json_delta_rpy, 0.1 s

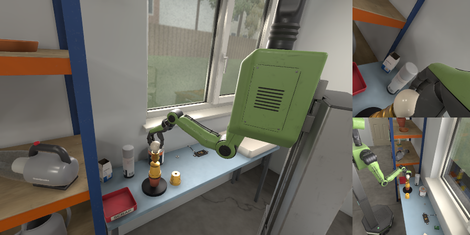R 531 -167 302, 1 -2 -100, 100 -1 1, 51, tips 15 14 124, 21 79 125, 4 79 126, -13 73 122. Base. Camera 55 555 812, 42 -83 -36, -88 -47 7

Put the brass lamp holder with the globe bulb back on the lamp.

{"arm": {"position": {"x": -0.2, "y": 0.2, "z": -0.6}, "rotation": {"roll": -0.8, "pitch": 0.6, "yaw": 1.4}, "grip": 0.39, "thumb": {"thumb_x": -0.9, "thumb_y": -6.6, "thumb_z": 0.5}, "index": {"index_x": 0.5, "index_y": 4.0, "index_z": 0.5}, "middle": {"middle_x": -0.5, "middle_y": 3.0, "middle_z": 0.5}}}
